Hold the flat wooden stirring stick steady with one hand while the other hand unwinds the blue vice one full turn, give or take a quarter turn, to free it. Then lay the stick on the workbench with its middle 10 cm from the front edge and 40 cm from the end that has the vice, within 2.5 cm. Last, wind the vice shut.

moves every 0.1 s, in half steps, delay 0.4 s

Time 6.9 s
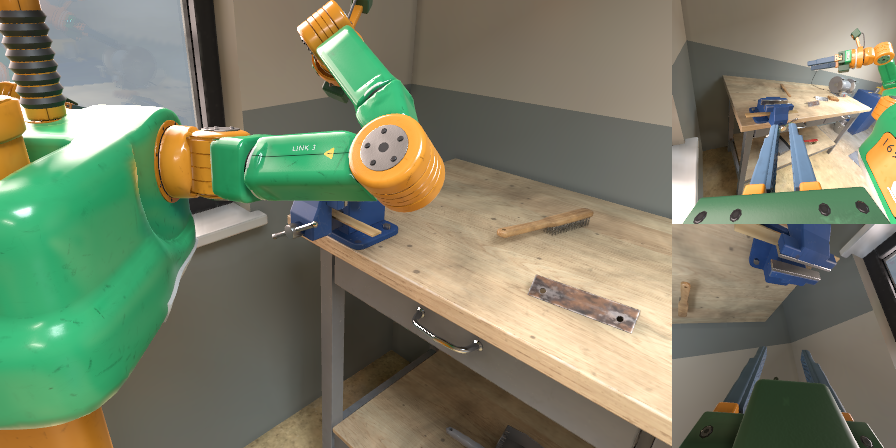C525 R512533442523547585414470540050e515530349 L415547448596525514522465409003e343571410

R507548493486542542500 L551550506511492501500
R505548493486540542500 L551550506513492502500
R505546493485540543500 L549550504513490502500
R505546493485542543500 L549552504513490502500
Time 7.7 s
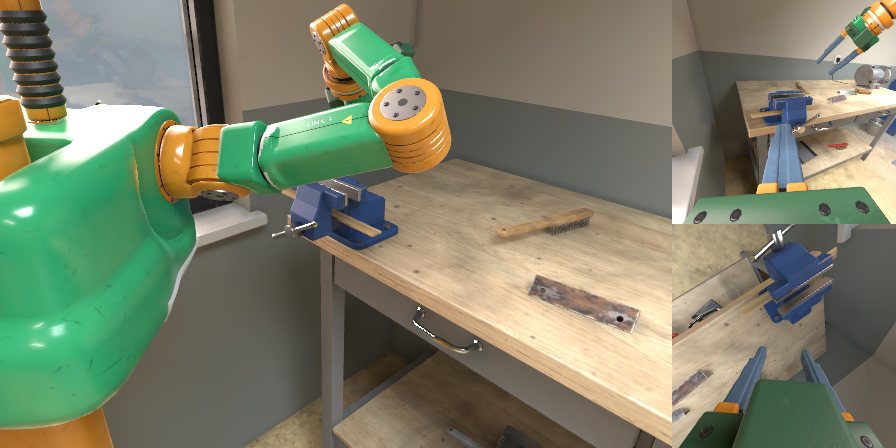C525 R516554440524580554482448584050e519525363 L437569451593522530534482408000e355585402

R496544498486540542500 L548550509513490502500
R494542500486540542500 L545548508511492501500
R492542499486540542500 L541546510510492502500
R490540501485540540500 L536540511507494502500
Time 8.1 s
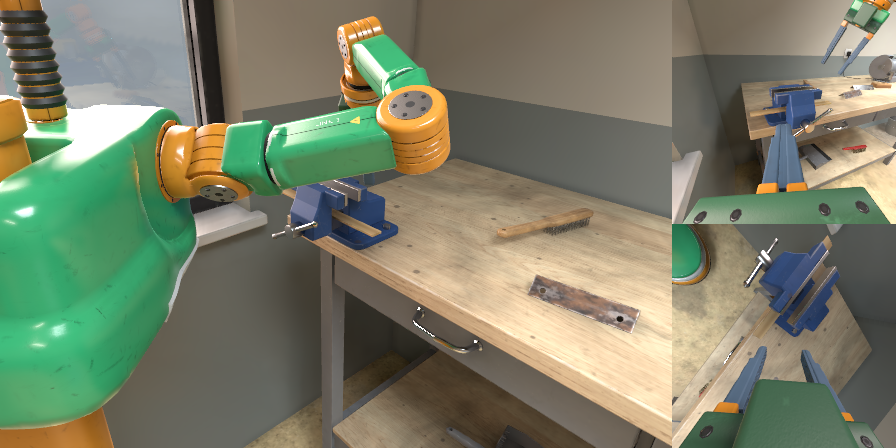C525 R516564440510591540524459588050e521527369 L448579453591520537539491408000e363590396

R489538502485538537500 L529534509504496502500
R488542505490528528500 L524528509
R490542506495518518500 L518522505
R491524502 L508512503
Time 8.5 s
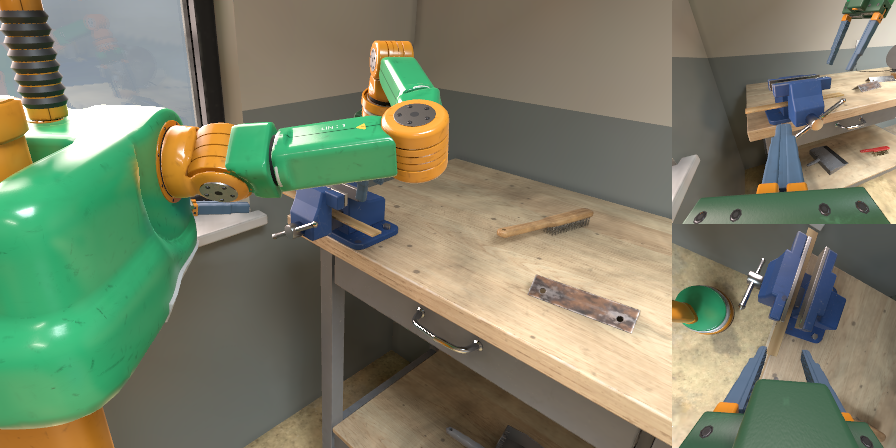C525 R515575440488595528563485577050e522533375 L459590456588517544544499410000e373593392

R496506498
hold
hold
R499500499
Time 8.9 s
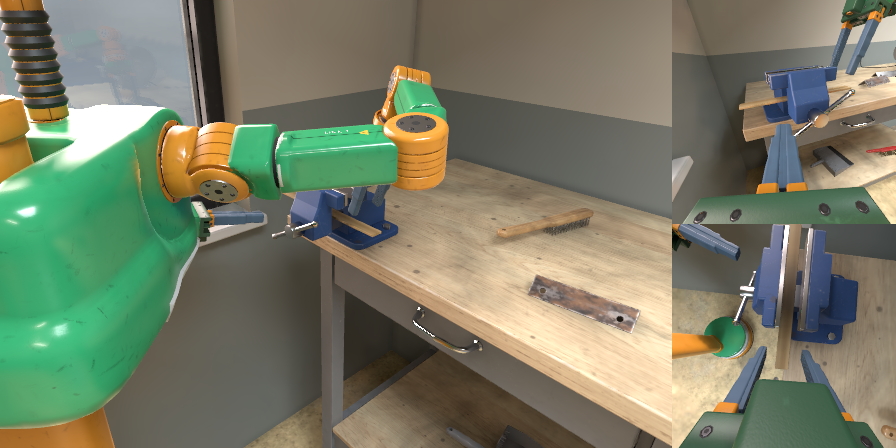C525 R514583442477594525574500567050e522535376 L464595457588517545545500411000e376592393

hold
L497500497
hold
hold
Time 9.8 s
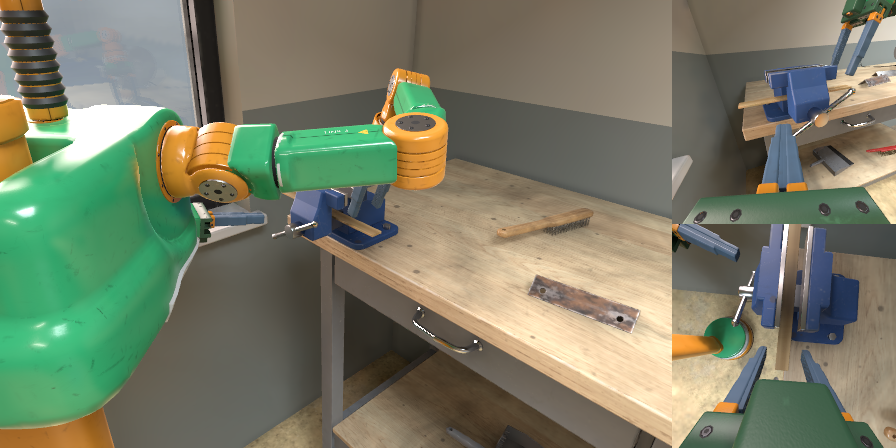C525 R514583442477594526574499567050e522535376 L464595457588518544545500411000e376592393

R493526504 L519504510505500493500
R494518502 L512502508503500495500
R494510500
L499502499
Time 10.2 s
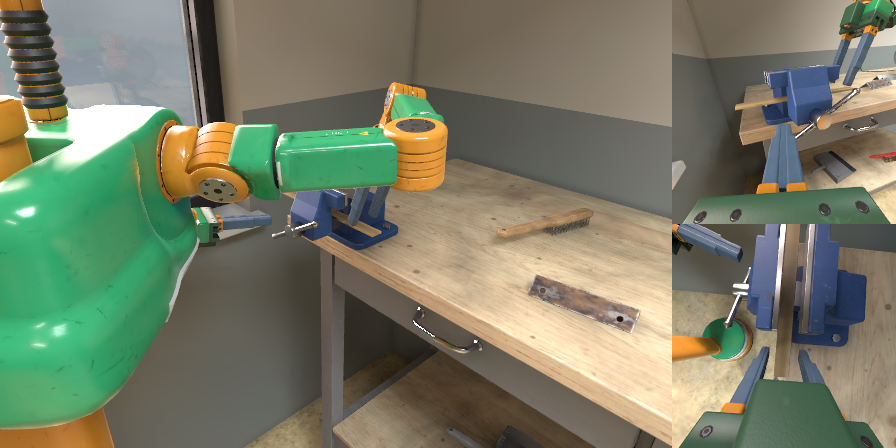C525 R513590443478594526575500566042e522537377 L468597460589511545545500411000e377591398

L499500499
R497498497500500500460
R499498499500500500460
R499500499500500500461
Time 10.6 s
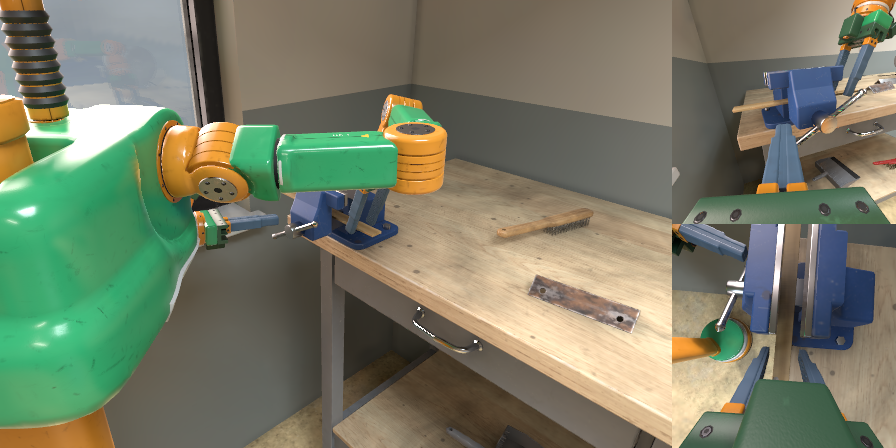C525 R512593444478594526575500566042e522537377 L470597461589508545545500411000e377590401

hold
hold
hold
Le497498508
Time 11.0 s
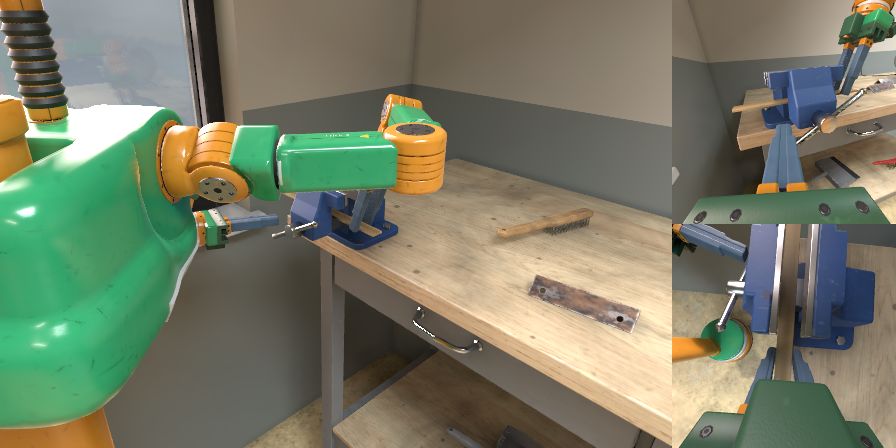C525 R512593444478594526575500566023e522538377 L470597461589509545545500411000e377590401

L499504496e489494518
R497500497500500500500 L505514490501502499500e482480540
L506534489500500500500e479462564
L505554488
L513558478
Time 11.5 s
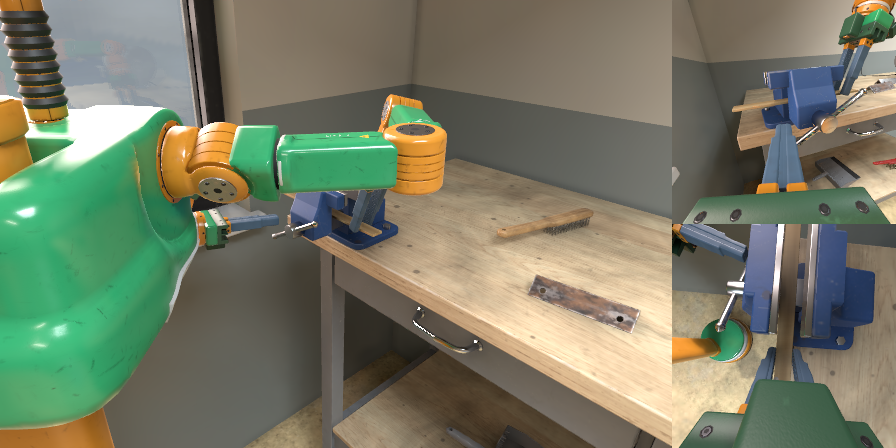C525 R512593444477594526575500566023e522538377 L470598461589508545545500411000e376589403

L527560461
L537548448
L545530439
L549508435
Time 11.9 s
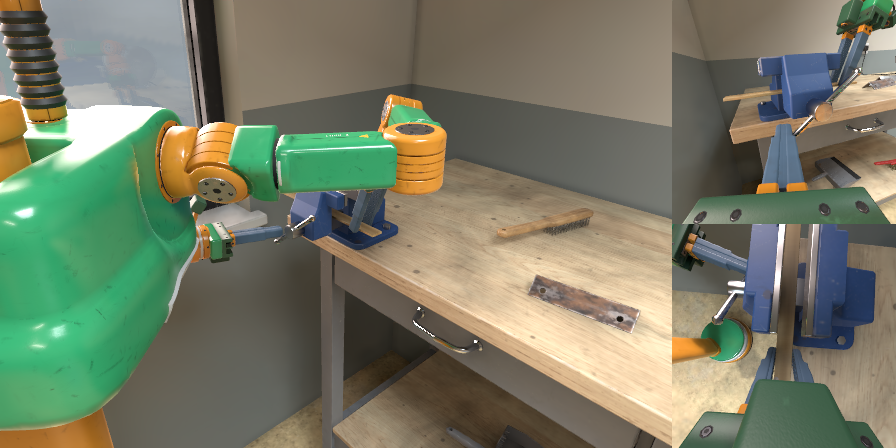C525 R512593444477594526575500566023e522538377 L473606458589506545546500411000e376583413

R499498496 L550484432
L545468439498502504500e528526429
L533454452499502501500e517516447
L522444467500504497500e506500495
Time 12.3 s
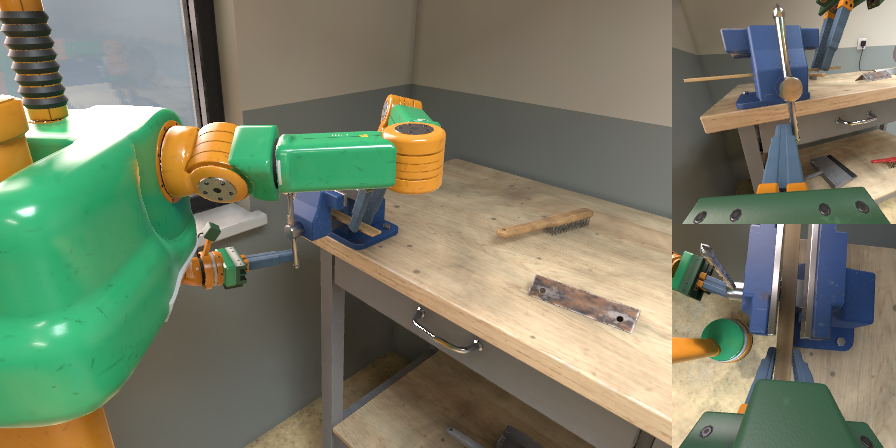C525 R512593444477594526575500566023e522538377 L481612450589507546546500411000e382586408

L514438477e495488534
L505428485501504499500
L495422497
L484420512
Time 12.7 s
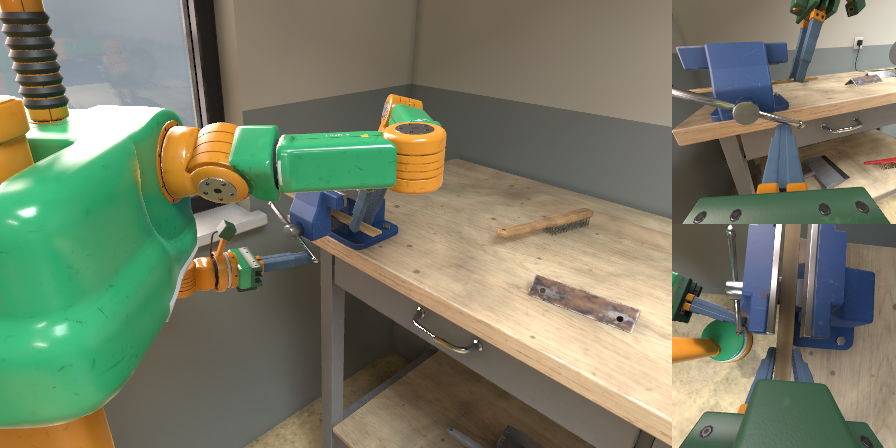C525 R513593444477594526575500566023e522537377 L489604439588509546546500411000e388590397

L472424525
L461436540502502496500
R497500497 L453456552
L448478562
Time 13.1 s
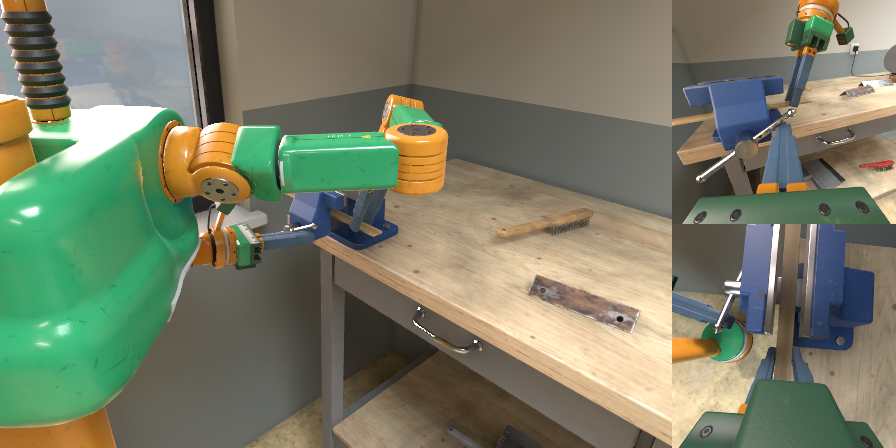C525 R513593444477594526575500566023e522538377 L489593438588510546546500411000e385587406

L447500563
L448520565
R497500503 L454540557
L463558543503496497500
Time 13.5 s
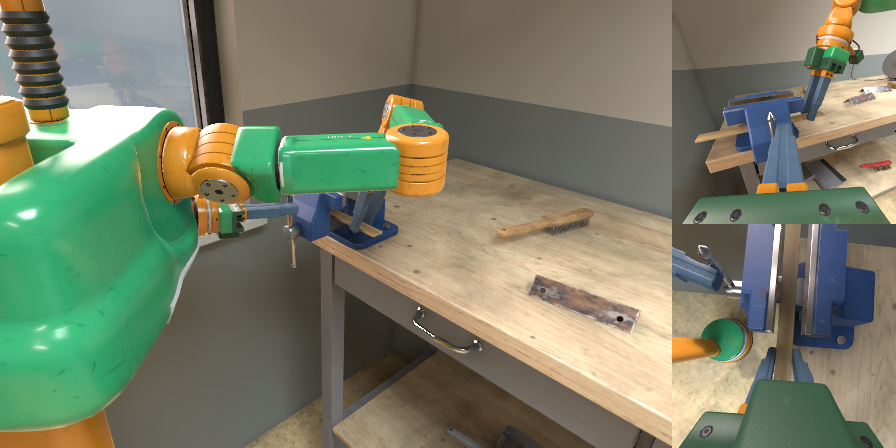C525 R513593444477594526575500566023e522538377 L481583446589511544544499410000e377579418

L476566527
L488564511
R499500499 L494550500
L496528498
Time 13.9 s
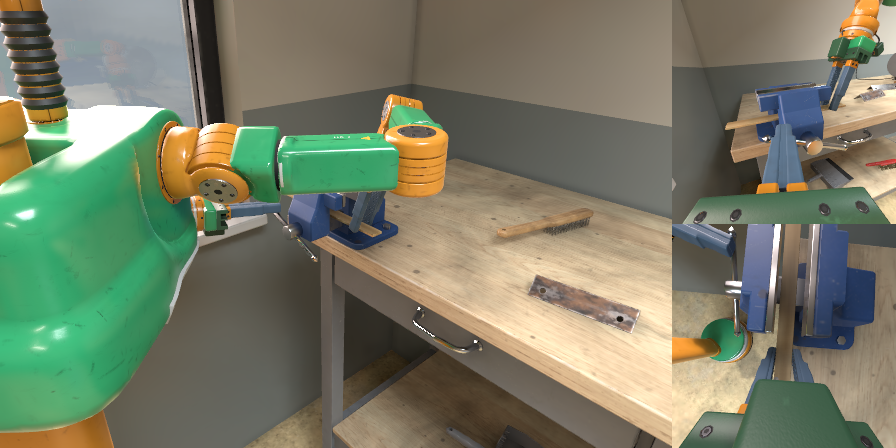C525 R512593444477594526575500566023e522538378 L471589457590509544544500410000e369579417

L496510498
R496498498
hold
hold
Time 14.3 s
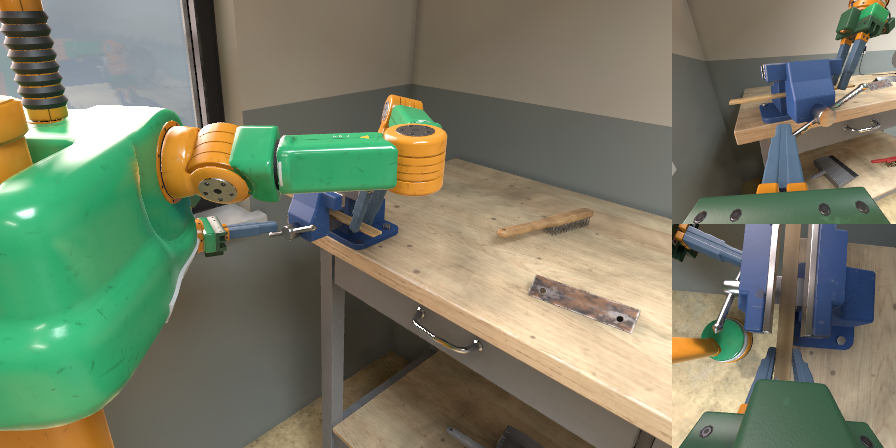C525 R512593444477594526575500566023e522538378 L470601459589508544544500410000e372587408

hold
hold
R496498496
hold
hold
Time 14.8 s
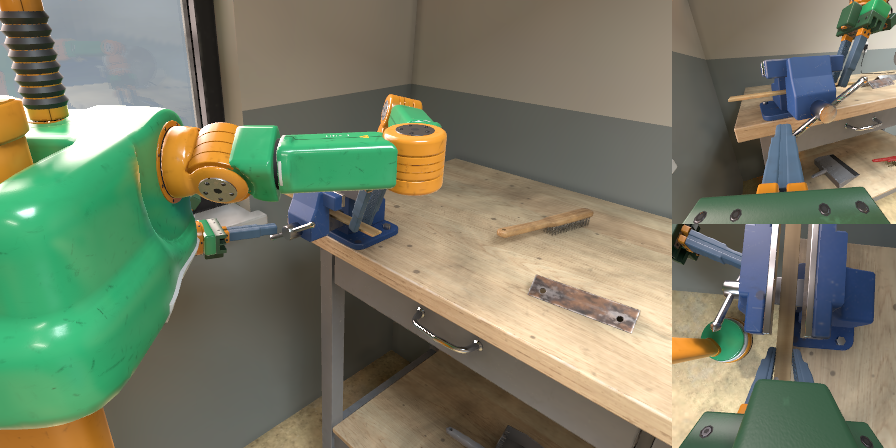C525 R512593444477594526575500566023e522538378 L469601459589508545545500411000e372587407

hold
R510496484
R522494470
R532496458
R540498449
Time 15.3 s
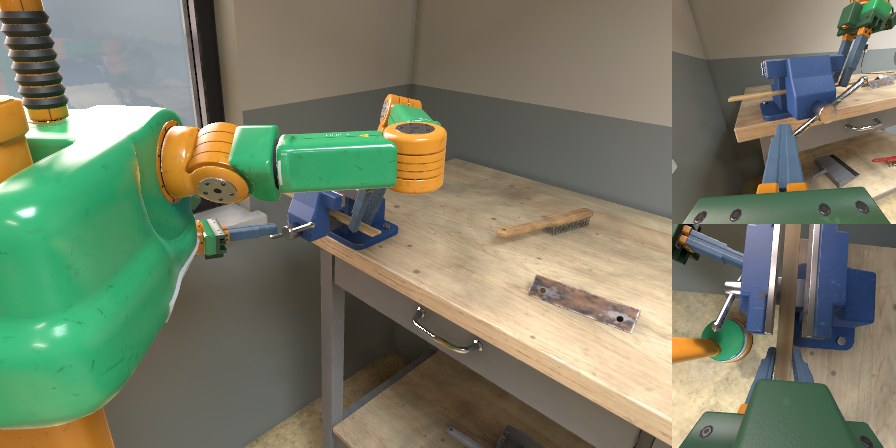C525 R512593444477594526575500566023e522537377 L469601459589509545545500411000e372587407

R548498439
R555498433
R561500427
R564500422 L499496499
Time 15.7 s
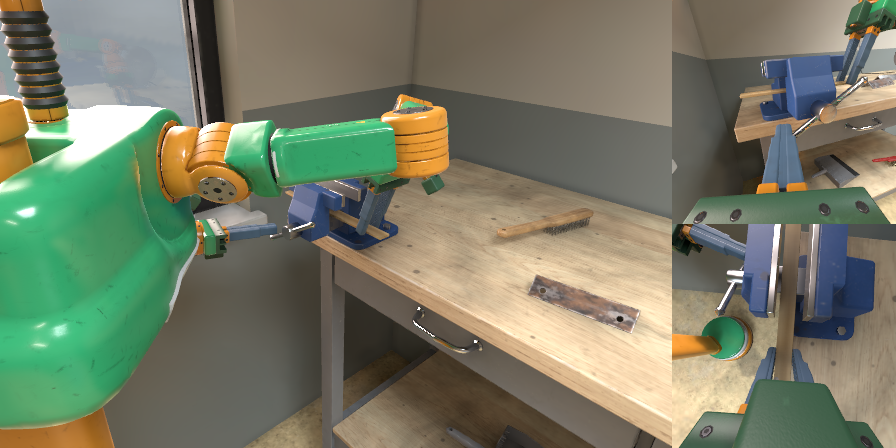C525 R517592439477594526575500566023e522530373 L469601459589508545545500411000e372587407

R566500420497500500500 L497482500
R567502425497502500500 L497466500
R573504441499512499500 L499454496
R576506457497522497500 L505444490
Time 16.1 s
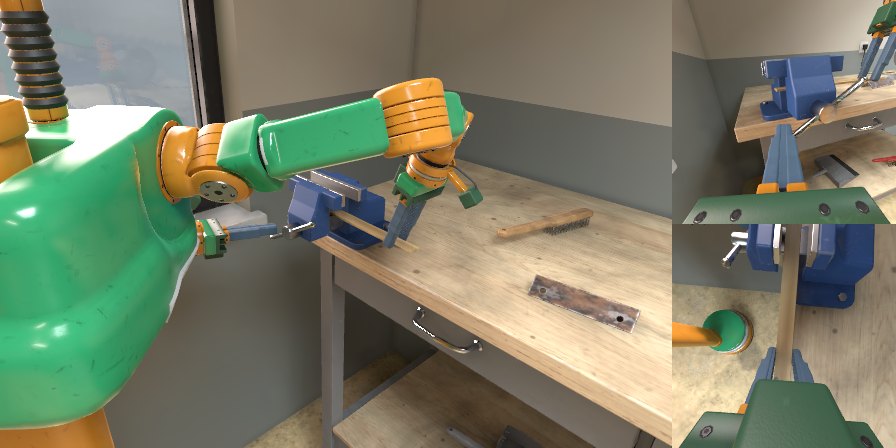C525 R529592425477594527575499566023e519523365 L469601459589509545545500411000e372587407

R574510478496530498500 L514442480
R567518494495534497500 L524448470
R559530506496534496500 L532458461500502500500
R550538514497534497500 L536468453e532498506
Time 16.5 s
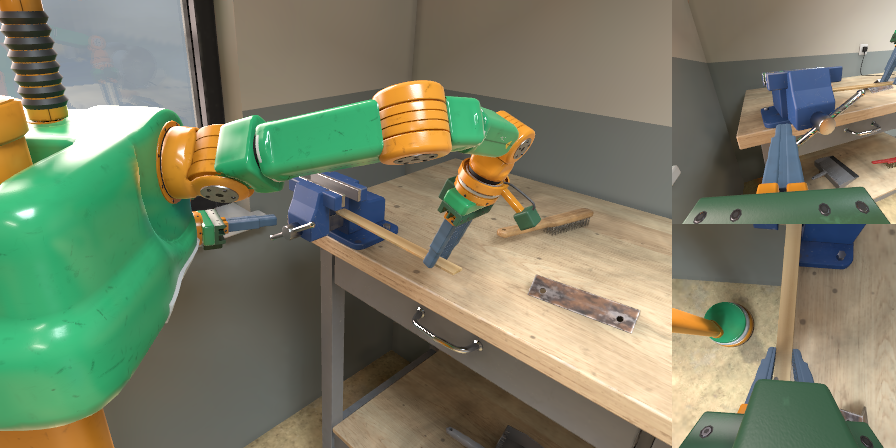C525 R544592410478593528577500563023e519524362 L469595459589509545545500411000e369583412

R535546512497528497500 L537480451
R521548508499522499500 L537492454
R507540505499512499500 L529502461
R500530500499506499500 L522508470
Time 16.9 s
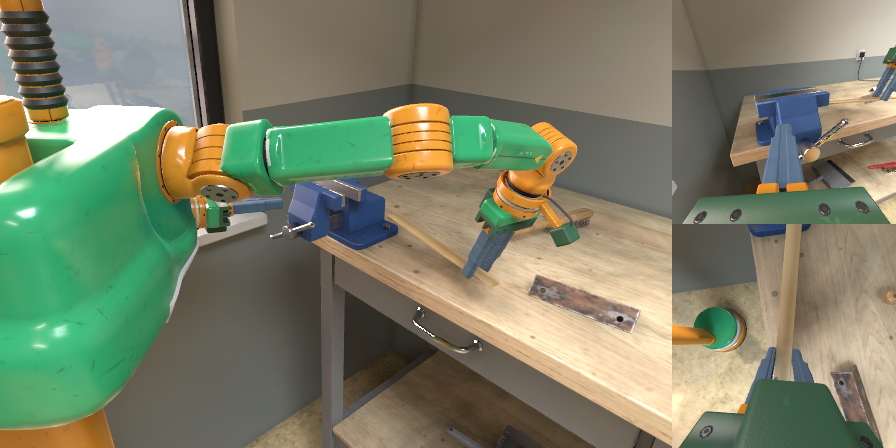C525 R560597408486594530591500541023e522534371 L476583453589509545545500411000e372578419

R496514498 L510506484
hold
hold
R494500500
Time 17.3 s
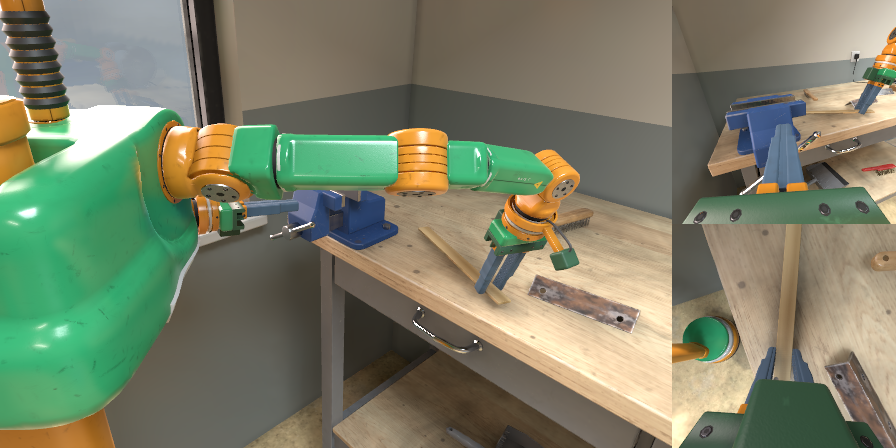C525 R565605410491595531596500529023e522539375 L483582445589509545545500411000e378580417

R494500500
hold
hold
R495498497500500500521 L513516481
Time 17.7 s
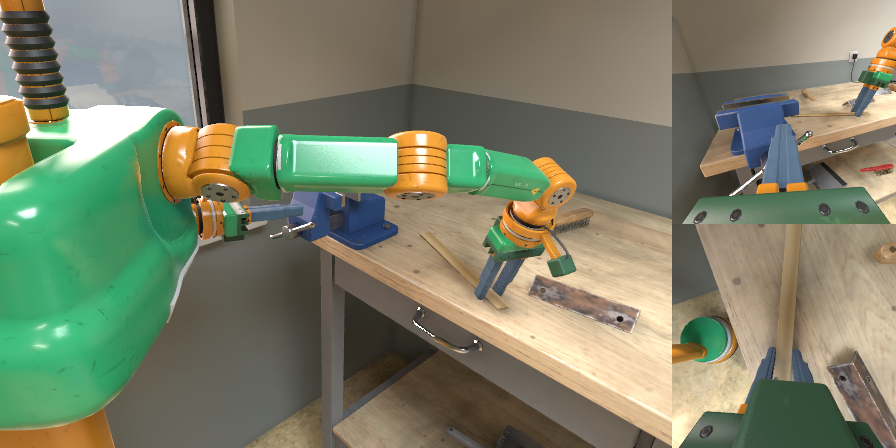C525 R565607410491595531596500528023e522539375 L484583443589509545545500411000e379581416

L527534468
L529556466
L521572473500500500500
R499494496 L507572486
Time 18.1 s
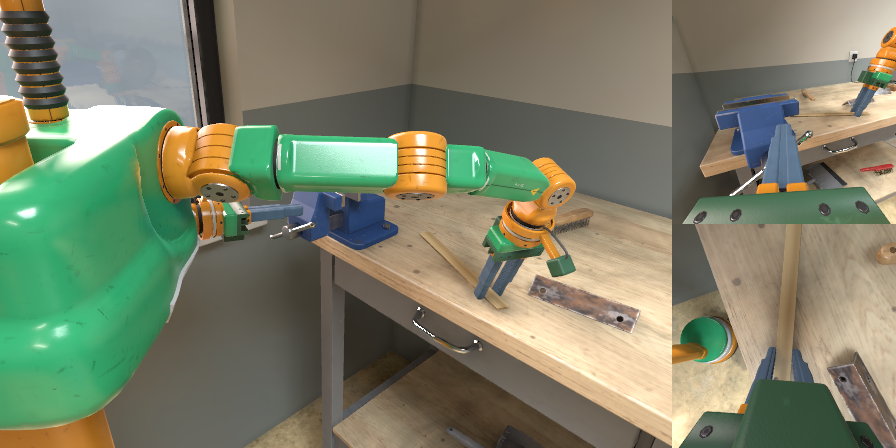C525 R565607410491595531596500528024e522540375 L484583443589509545545500411000e381582415

R499486493 L494560500
R498480491 L485552510499500501500
R496476490 L482552516e508512461
R492466488 L470554526497500503500e493500504
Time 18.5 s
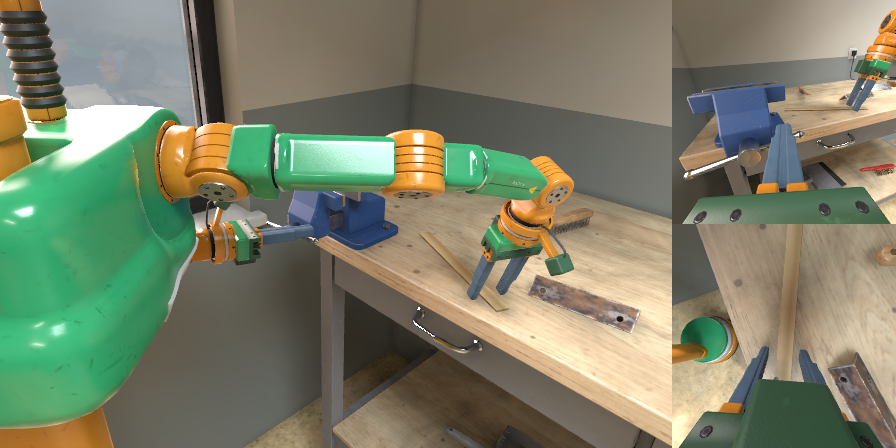C525 R565607410491595531596500528044e522539375 L490595438589507546546500411000e386588402

R491454484 L458556543e477484555
R490454485 L456546550
R491474492 L470526535499500501500
L489510515e500486524
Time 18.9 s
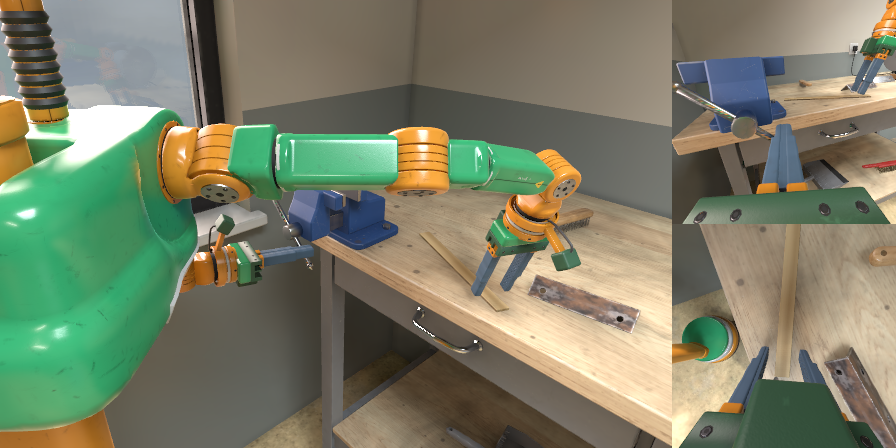C525 R565603408491595531596500528044e522536372 L488605440589507545545500411000e386591397

R492484494501500501536 L484498522e491484526
R483454481 L457486548e469478538
R475438474500500500500 L441462569e451476538
R469442480 L442436570500496500500e450482522
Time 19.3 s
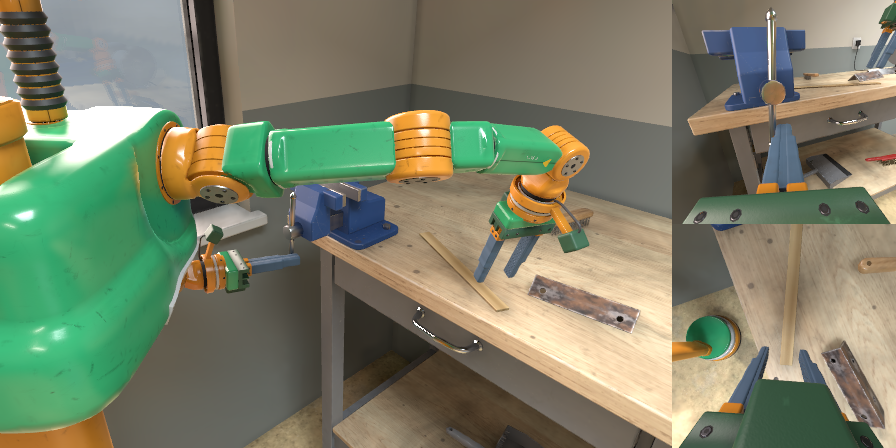C525 R564595406492595531596499528044e522532369 L481612446589508544544500410000e382587406

R471462491 L460420551e460480522
R485484498 L486420523500498497500e476464540
L503428503e488450550
R500502497 L516430485e503446548
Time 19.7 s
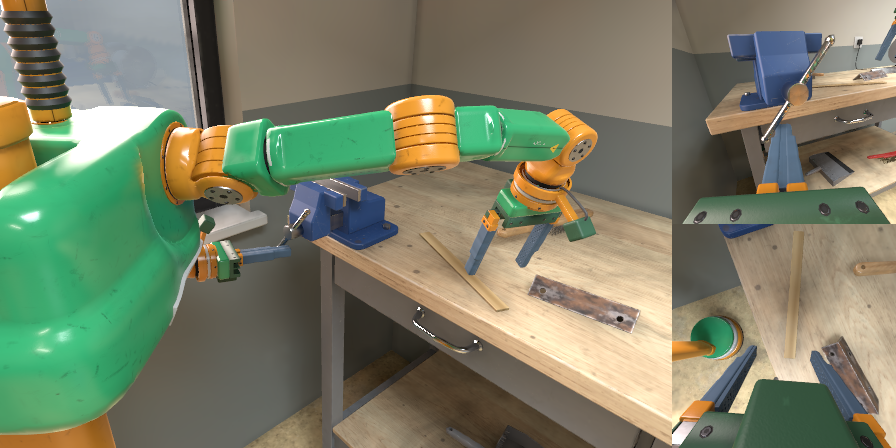C525 R562586401491595531596499528080e519524362 L474606455589509544544501410000e373583414

L533428462
L552436441501500499500
L564462425
L566498418
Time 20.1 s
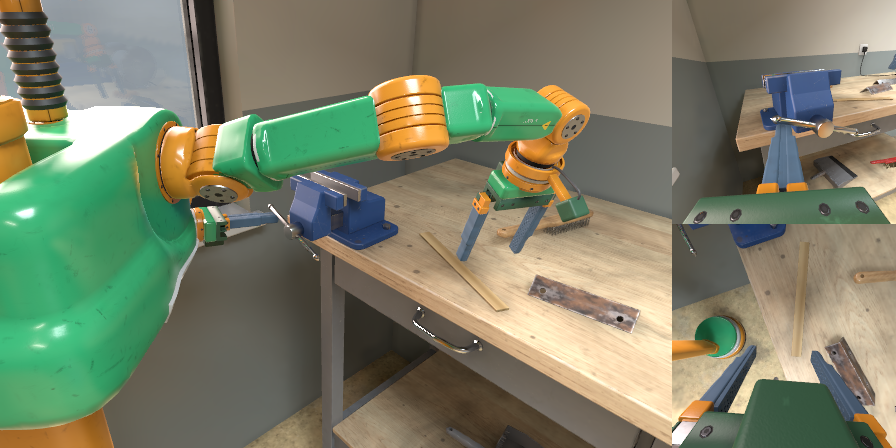C525 R559583401491595531596500528080e518523361 L470593460589509545545500411000e369576421

L563534420
L553562430
L530586452
L504596483499504499500
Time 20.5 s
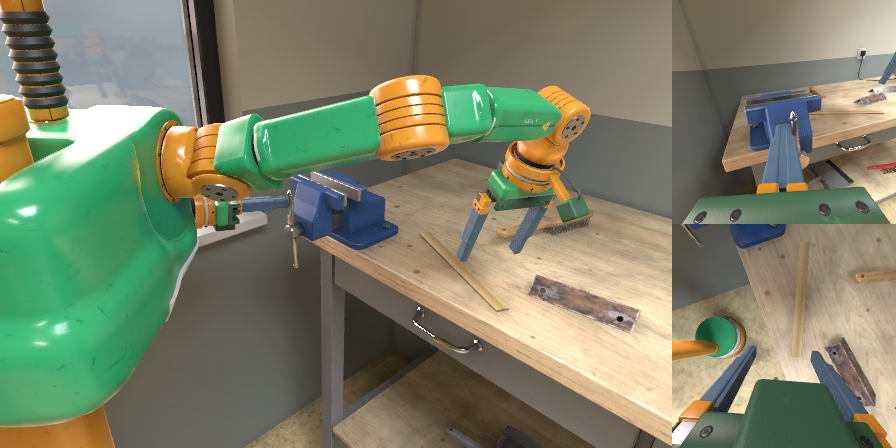C525 R559583402491595531596500528080e518523361 L480582451588510547547500412000e377568427

L476598518e496526471
L453588544e485508495
L437564564
R496500501 L430530578
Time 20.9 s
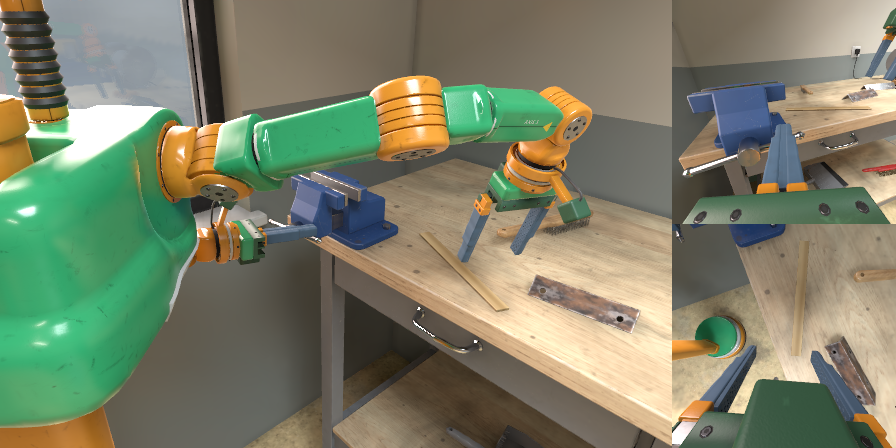C525 R560583401491595531596500528080e518523361 L491594439588508546547501412000e389578417

R494498502 L430492584
L434458580
L452428564
L476406537e462452536
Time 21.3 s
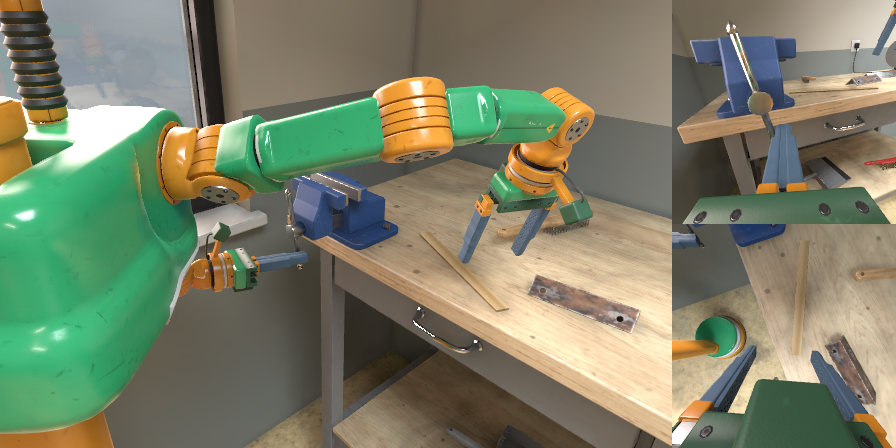C525 R560583401491595531596500528080e518523361 L484609446589506544544500410000e386581415

R499500499 L504398502501498499500e490442541
L529406472
R498500494 L550426445
L561456427
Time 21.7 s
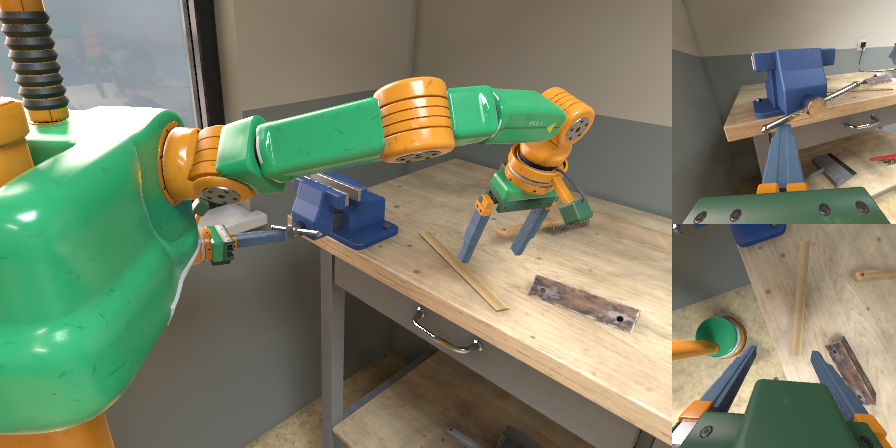C525 R559583401491595531596500528080e518523361 L472602459589509544544500410000e373574422

L566490418
L564526419
L556558427
L536582447
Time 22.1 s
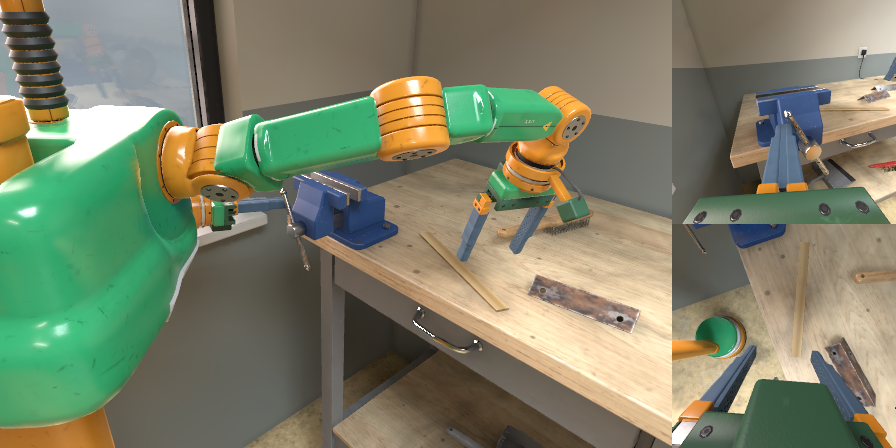C525 R559583402491595531596500528080e518523361 L477584456589510545545500411000e375563430

L509596476e518544457
L482600510e503530470
L459592539e488520487
L441570560e474506504
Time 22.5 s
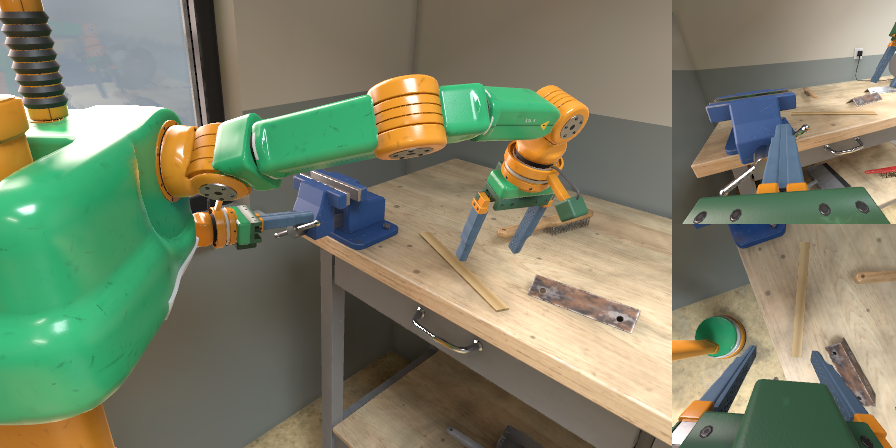C525 R559583401491595531596500528080e518523361 L490589443588508547547501412000e390570424

L430536575e462488523
R496498501 L428500582
R494498502 L433464581
R493498507 L446434566
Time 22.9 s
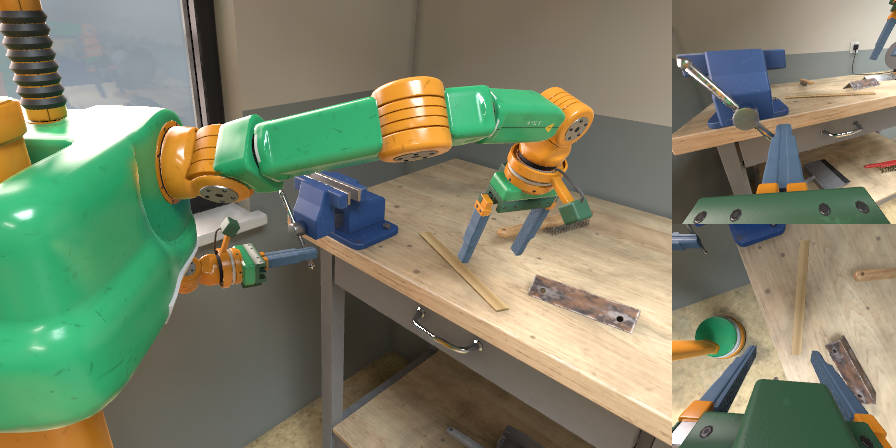C525 R560583400491595531596500528080e518523361 L489606443589506545545501410000e391577417

L468416542
L486422518
L497452503
hold
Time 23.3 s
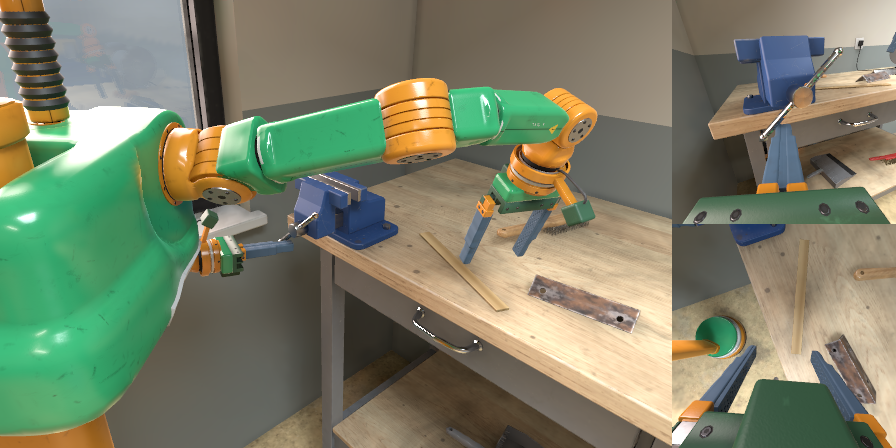C525 R560583400491594532596500528080e518523361 L477606457590508543543501410000e381572424

hold
R497500497 L497500497500500500500
hold
hold
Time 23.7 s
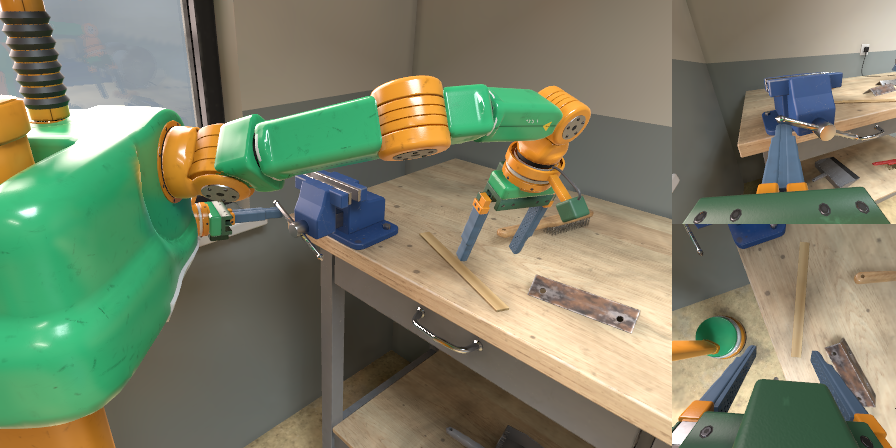C525 R559583401491595531596500528080e518523361 L472592462589509545545500411000e374564429

L508472488
L521448476
L540438454
L552450438e555468510
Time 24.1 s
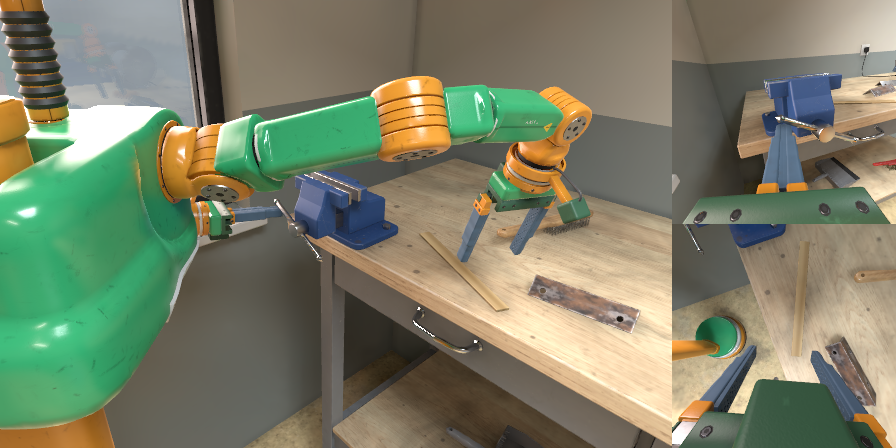C525 R559583401491595531596500528080e518523361 L472592462589509545545500411000e374564429

L563478426e568494496
L566508420
L560542423
L547568435
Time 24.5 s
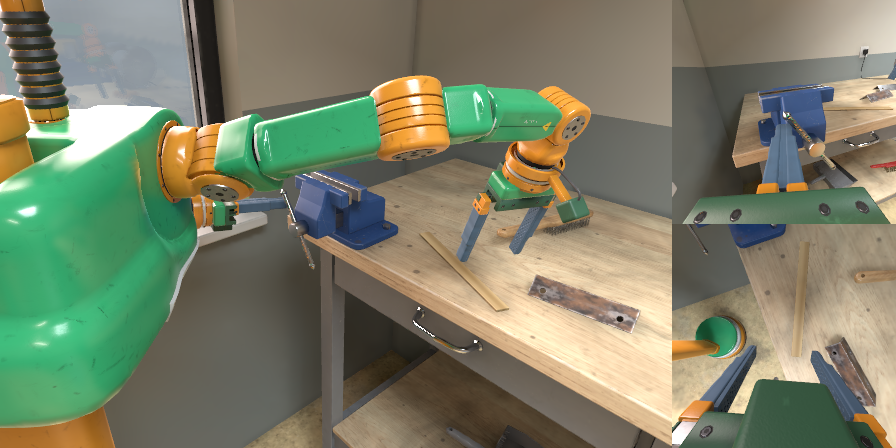C525 R559583401491595531596500528080e518523361 L478584457589510545546500411000e380557432

R500500494 L525588459
L501598489e507562454
L473598521e491546468
L452586545e482524489
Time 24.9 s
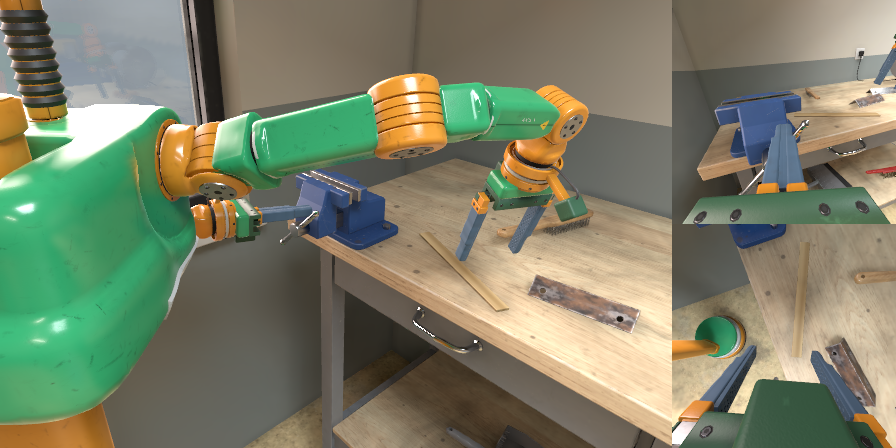C525 R559583402491595531596500528080e518523361 L490586445588508547547500412000e391562428

R497500503 L436556567
L430522581
R494498502 L431484582
L436454578
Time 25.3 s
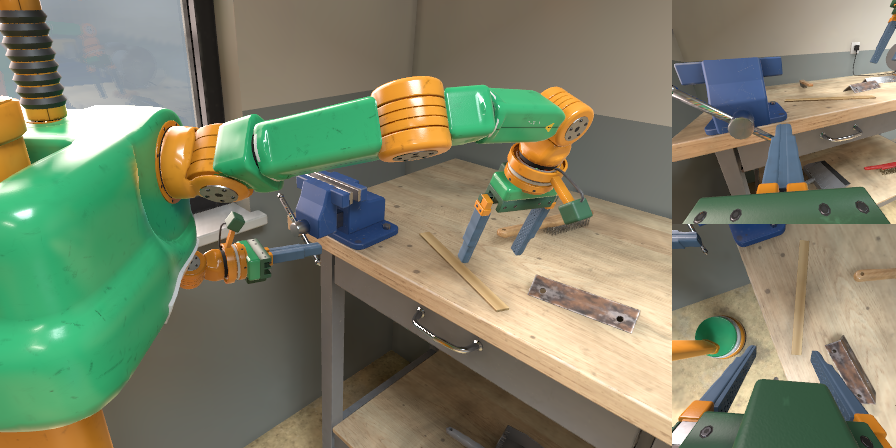C525 R559583400491595531596500528080e518523361 L492604442589506545545501411000e395574418

L454424560
L477406534e465438536
L507400499e493440528
L530404471e517448519
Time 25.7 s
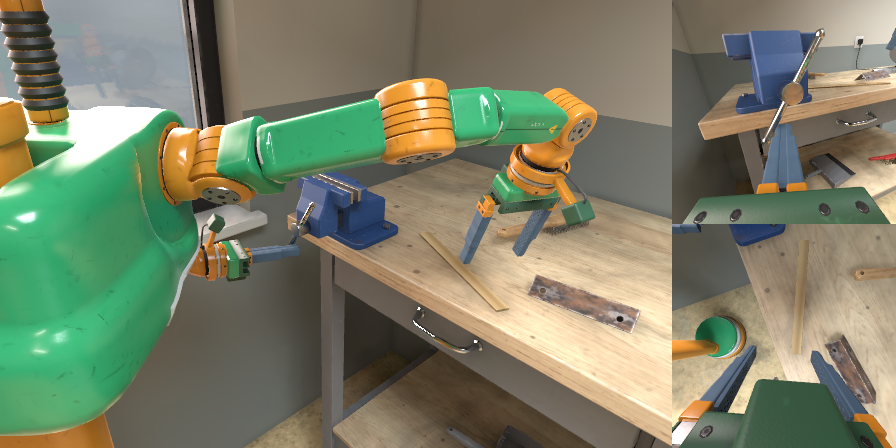C525 R560583400491594532596500528080e518523361 L480608455590508543543501410000e386572424

L550428445e543464510
R498500494 L562458429
L566496420
L564526419
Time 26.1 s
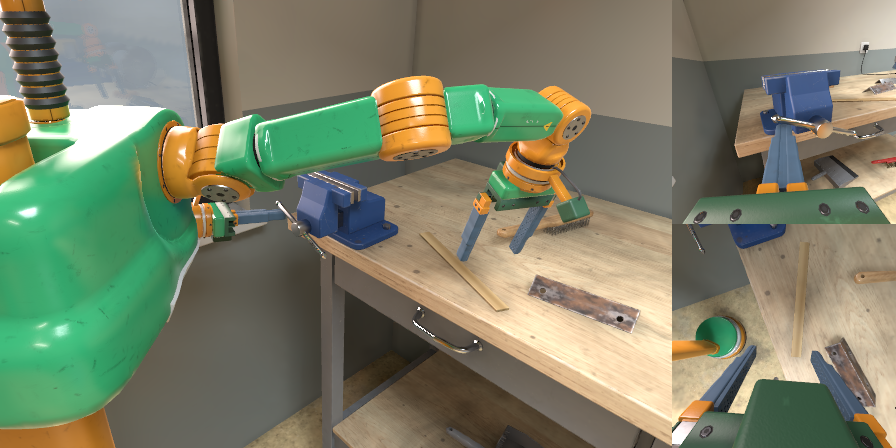C525 R559583402491595531596500528080e518523361 L475589461589510544545500410000e378556432

R502500493 L554558428
L537582446e529582445
L510596478e503582446
R494500502 L481600512e490564455
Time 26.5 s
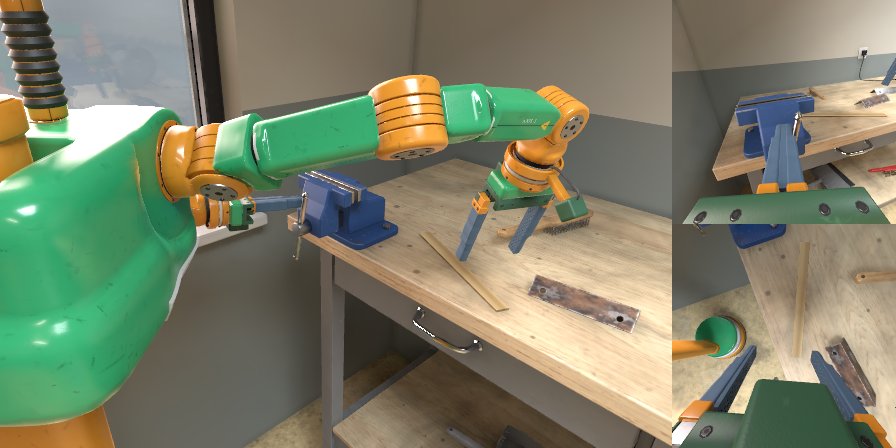C525 R559583402491595531596500528080e518523361 L488584449588509547547500412000e392558429

L456590541e479540476
R496500504 L438572563e473518497
L427538575e463494522
L426502582e454476538
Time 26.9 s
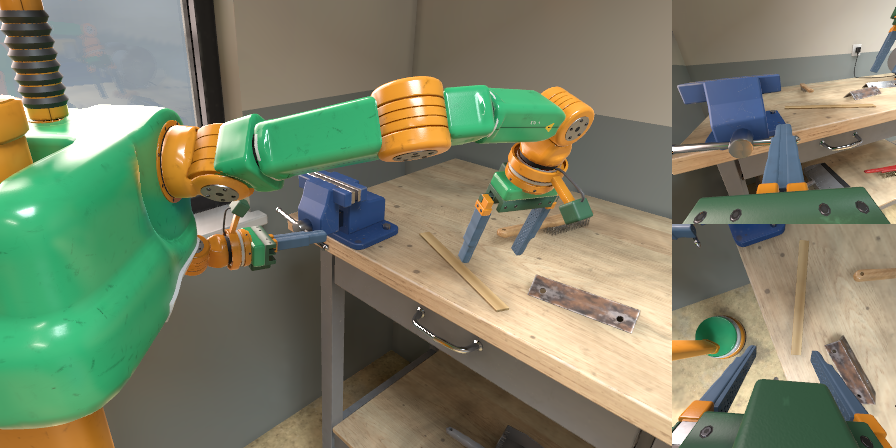C525 R560583400491595531596500528080e518523361 L495597442589507546546501411000e397571420

L433466578
L445436567
L469412543
L495400515e478442533
